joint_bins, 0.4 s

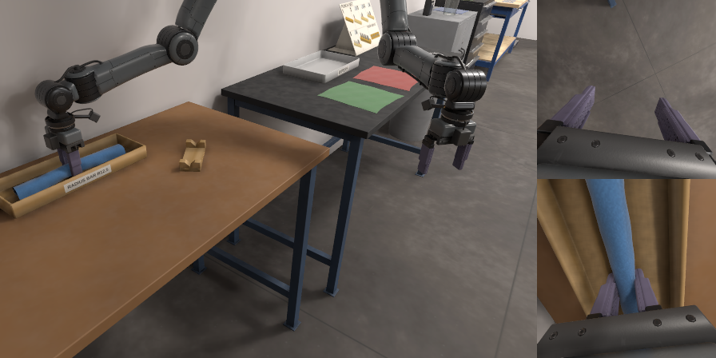R joints 9 25 65 55 -11 -82 -6, 246 -735 904, 0 0 -100, 78 63 0, 27. L joints 28 -3 -5 68 -1 -96 7, 585 185 999, 0 0 -100, 0 100 0, 94. Torso joints 641. Camera 1323 -497 1489, -81 25 -52, 27 96 4

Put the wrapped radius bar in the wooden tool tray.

128 127 126 126 129 130 129 136 128 128 128 128 128 128 128 255 128
